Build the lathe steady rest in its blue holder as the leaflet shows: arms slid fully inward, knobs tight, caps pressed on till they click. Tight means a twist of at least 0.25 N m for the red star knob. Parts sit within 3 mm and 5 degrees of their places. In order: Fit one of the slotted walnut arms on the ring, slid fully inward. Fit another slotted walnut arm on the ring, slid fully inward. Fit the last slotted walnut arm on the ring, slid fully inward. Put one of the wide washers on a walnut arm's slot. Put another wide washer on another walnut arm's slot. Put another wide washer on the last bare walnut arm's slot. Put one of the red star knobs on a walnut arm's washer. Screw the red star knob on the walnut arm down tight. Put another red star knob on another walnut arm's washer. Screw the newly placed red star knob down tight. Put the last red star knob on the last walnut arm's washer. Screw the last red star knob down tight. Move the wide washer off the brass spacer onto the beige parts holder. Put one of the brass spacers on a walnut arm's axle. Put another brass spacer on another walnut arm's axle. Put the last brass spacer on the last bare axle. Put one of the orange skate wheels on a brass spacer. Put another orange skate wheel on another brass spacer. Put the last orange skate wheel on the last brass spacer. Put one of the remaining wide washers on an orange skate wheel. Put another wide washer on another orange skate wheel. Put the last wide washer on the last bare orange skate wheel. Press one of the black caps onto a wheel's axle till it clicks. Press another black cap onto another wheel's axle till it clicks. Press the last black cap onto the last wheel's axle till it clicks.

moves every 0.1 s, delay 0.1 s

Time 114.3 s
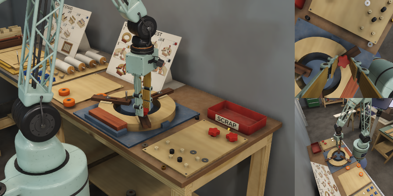C525 R495684615500600500437500422043e433506579

R499500501500539500500
R499500501500539500500
R499500501500539500500
R500500501500539500500
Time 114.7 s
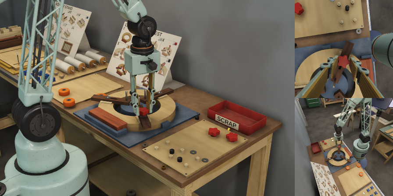C525 R495684616500600500407500464043e433506579

R500500501500538500500
R500500501501539500500
R500500501500539500500
R500500501500540500500
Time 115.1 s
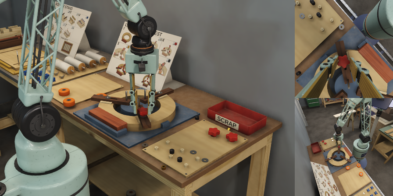C525 R495684616500600500405500531043e433506579

R500500501500540500500
R500500501501540499500
R501500501500541499500
R501500501500541499500
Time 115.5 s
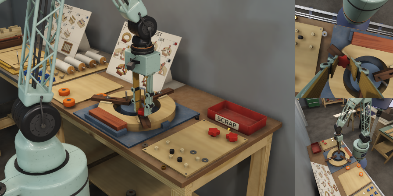C525 R495684616500600500434500575043e433506579

R501500501500540500500
R501500501500540500500
R501500501500541500500
R501500500500541500500
